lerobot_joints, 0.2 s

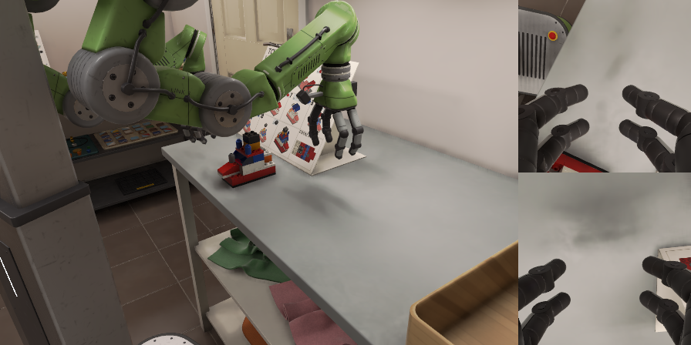R joints 14 -33 88 59 119 150 39, 431 -285 120, 0 1 -100, 43 90 1, 69, tips 18 -43 146, 18 43 147, -18 42 147, -18 -43 147. L joints -14 -32 70 75 119 150 -38, 410 116 76, 0 0 -100, 99 17 0, 30, tips 19 23 146, 18 -23 146, -18 -22 146, -18 23 146. Torso joints 706. Base. Camera -314 -684 469, 69 58 -44, 61 -79 -7
{"right_j1.pos": 14.5, "right_j2.pos": -32.8, "right_j3.pos": 87.8, "right_j4.pos": 58.5, "right_j5.pos": 118.7, "right_j6.pos": 150.2, "right_j7.pos": 39.4, "right_grip.pos": 55, "right_thumb_x.pos": 18.2, "right_thumb_y.pos": -42.6, "right_thumb_z.pos": 146.4, "right_index_x.pos": 18.4, "right_index_y.pos": 42.6, "right_index_z.pos": 146.7, "right_middle_x.pos": -18.4, "right_middle_y.pos": 42.4, "right_middle_z.pos": 146.5, "right_ring_x.pos": -18.4, "right_ring_y.pos": -42.8, "right_ring_z.pos": 146.7, "left_j1.pos": -13.9, "left_j2.pos": -31.8, "left_j3.pos": 69.8, "left_j4.pos": 75.5, "left_j5.pos": 118.6, "left_j6.pos": 149.5, "left_j7.pos": -37.6, "left_grip.pos": 24, "left_thumb_x.pos": 18.8, "left_thumb_y.pos": 23.2, "left_thumb_z.pos": 146.4, "left_index_x.pos": 18.4, "left_index_y.pos": -23.2, "left_index_z.pos": 146.2, "left_middle_x.pos": -18.4, "left_middle_y.pos": -22.4, "left_middle_z.pos": 146.2, "left_ring_x.pos": -18.4, "left_ring_y.pos": 22.7, "left_ring_z.pos": 146.3, "t1.pos": 706.3, "forward.pos": 0.0, "left.pos": 0.0, "turn_left.pos": 0.0}

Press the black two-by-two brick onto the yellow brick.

{"right_j1.pos": 17.4, "right_j2.pos": -33.0, "right_j3.pos": 84.1, "right_j4.pos": 61.2, "right_j5.pos": 121.1, "right_j6.pos": 146.9, "right_j7.pos": 39.2, "right_grip.pos": 55, "right_thumb_x.pos": 18.2, "right_thumb_y.pos": -42.7, "right_thumb_z.pos": 146.3, "right_index_x.pos": 18.4, "right_index_y.pos": 43.0, "right_index_z.pos": 146.7, "right_middle_x.pos": -18.4, "right_middle_y.pos": 42.8, "right_middle_z.pos": 146.4, "right_ring_x.pos": -18.4, "right_ring_y.pos": -42.5, "right_ring_z.pos": 146.5, "left_j1.pos": -13.9, "left_j2.pos": -31.8, "left_j3.pos": 69.8, "left_j4.pos": 75.4, "left_j5.pos": 118.6, "left_j6.pos": 149.5, "left_j7.pos": -37.6, "left_grip.pos": 24, "left_thumb_x.pos": 18.1, "left_thumb_y.pos": 22.8, "left_thumb_z.pos": 146.4, "left_index_x.pos": 18.4, "left_index_y.pos": -23.5, "left_index_z.pos": 146.3, "left_middle_x.pos": -18.4, "left_middle_y.pos": -22.0, "left_middle_z.pos": 146.2, "left_ring_x.pos": -18.4, "left_ring_y.pos": 22.0, "left_ring_z.pos": 146.1, "t1.pos": 706.3, "forward.pos": 0.0, "left.pos": 0.2, "turn_left.pos": 0.0}
